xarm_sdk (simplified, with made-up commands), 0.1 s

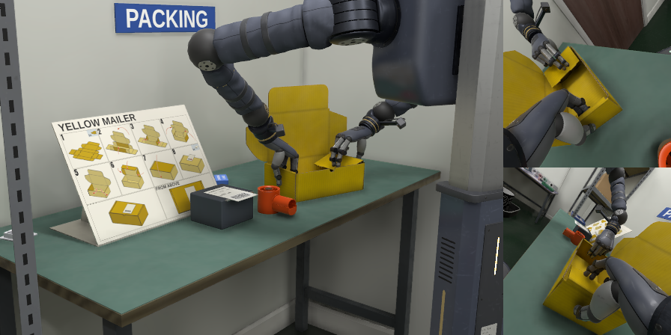R 472 -71 68, -6 34 -94, -11 93 35, 60, tips 15 9 124, 23 84 125, 6 85 125, -10 40 66, -22 39 59. L 460 154 47, 5 7 -100, -7 99 7, 3, tips 17 -36 123, 23 -54 122, 7 -54 122, -10 -43 54, -22 -42 51. Base. Camera -991 974 486, 87 -43 -23, -44 -90 0
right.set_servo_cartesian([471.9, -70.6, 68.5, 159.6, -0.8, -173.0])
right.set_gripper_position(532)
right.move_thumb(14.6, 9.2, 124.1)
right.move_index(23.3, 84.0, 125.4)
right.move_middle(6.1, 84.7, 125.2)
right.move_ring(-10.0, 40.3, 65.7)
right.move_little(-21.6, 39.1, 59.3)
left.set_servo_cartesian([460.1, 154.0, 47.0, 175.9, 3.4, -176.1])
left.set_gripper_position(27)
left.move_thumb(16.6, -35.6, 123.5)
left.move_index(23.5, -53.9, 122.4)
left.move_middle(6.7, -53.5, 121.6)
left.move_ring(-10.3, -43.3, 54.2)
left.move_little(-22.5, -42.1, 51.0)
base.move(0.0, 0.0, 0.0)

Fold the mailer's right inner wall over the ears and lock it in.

right.set_servo_cartesian([475.6, -72.0, 63.5, 163.0, -1.3, -172.6])
right.set_gripper_position(436)
right.move_thumb(15.6, 16.6, 124.1)
right.move_index(23.3, 79.6, 125.4)
right.move_middle(6.2, 80.3, 124.7)
right.move_ring(-10.0, 40.3, 63.8)
right.move_little(-21.5, 39.1, 58.3)
left.set_servo_cartesian([455.6, 158.8, 26.9, 176.1, 1.9, -175.9])
left.set_gripper_position(4)
left.move_thumb(21.5, -76.1, 100.5)
left.move_index(20.8, -42.1, 117.2)
left.move_middle(5.2, -42.2, 116.0)
left.move_ring(-10.3, -42.8, 55.7)
left.move_little(-22.0, -42.1, 51.1)
